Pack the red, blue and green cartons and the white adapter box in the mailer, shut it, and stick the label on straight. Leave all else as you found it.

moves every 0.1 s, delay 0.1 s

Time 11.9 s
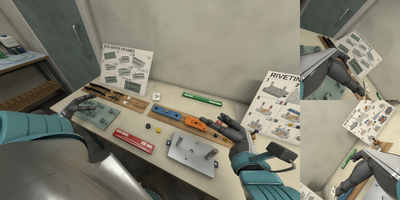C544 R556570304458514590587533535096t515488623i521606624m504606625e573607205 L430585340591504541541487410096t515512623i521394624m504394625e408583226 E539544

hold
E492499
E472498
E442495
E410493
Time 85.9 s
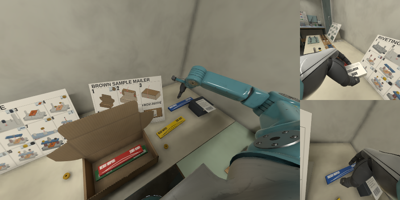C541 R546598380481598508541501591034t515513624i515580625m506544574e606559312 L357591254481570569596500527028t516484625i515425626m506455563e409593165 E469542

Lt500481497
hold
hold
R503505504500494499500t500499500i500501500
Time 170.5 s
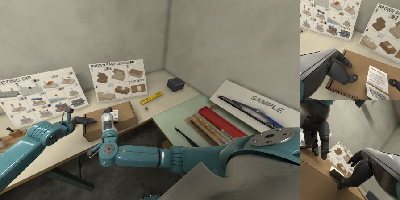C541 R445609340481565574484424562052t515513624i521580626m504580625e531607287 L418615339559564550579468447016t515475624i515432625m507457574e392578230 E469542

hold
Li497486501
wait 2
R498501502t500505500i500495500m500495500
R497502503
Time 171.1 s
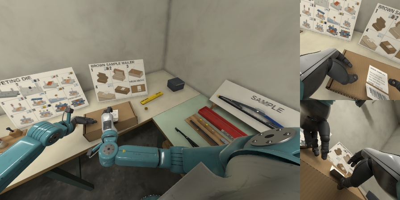C541 R445609340481565574484424562052t515513624i521580626m504580625e531607287 L418614339559564550579468447016t515475624i515431625m507457574e392578230 E469542

R497503503t500505500i500495500m500495500
R497503502t500504500i500494500m500495500 Li497486501
R498502500t500504500i500494500m500495500
R499502499i500494500m500495500
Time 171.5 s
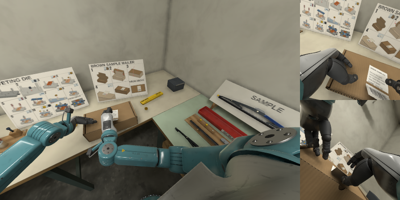C541 R444610340481564574484424562039t515519624i521573626m504573625e530607287 L418614339559564550579468447016t515475624i515431625m507457574e392578230 E469542

R500503499t500504500i500494500m500495500 Li497485501
R500504499t500504500i500494500m500495500
R500504499t500504500i500494500m500495500
R500504499t500504500i500494500m500495500
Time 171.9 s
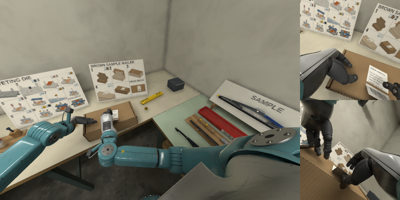C541 R444611340481564574484424562028t516523624i521565626m504567625e530607286 L418614339559564550579468447016t515475624i515431625m507457574e392578230 E469542

R500503499t500504500i500494500m500495500
R500503499t500504500i500493500m500495500
R500503499t499504500i500493500m500495500
R500504499t499505500i500493499m500495500
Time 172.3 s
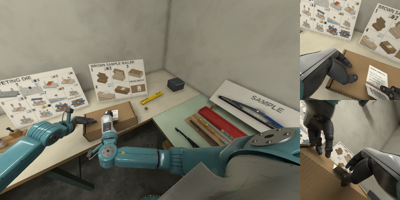C541 R444612339481565574484424562017t516527624i521558626m504561625e530608286 L418614339559564550579468447016t515475624i515431625m507457574e392578230 E469542

R500504499t500505500i500493499m500494500
R500503499t500505500m500494500
R500503499t500505500i500498500m500494500
R500503499t500505500m500495500
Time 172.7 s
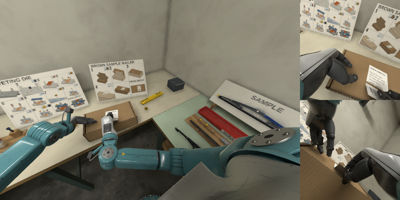C541 R444613338481565574484424562004t515533624i521551625m504554626e531608285 L418614339559564550579468447016t515475624i515431625m507457574e392578230 E469542

Rt500505500
Rt500505500
Rt500505500
Rt500505498i499496498m500497498
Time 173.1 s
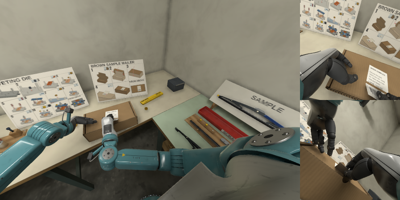C541 R444614338481565574484424562000t515538625i521551626m504551626e531608285 L418614339559564550579468447017t515475624i515431625m507457574e392578230 E469542

Rt501514495i499490496m501493497 Li496485500
Rt503523490i498484493m501490495
Rt503525489i498484493m501490495 Li496485501
Ri498484493
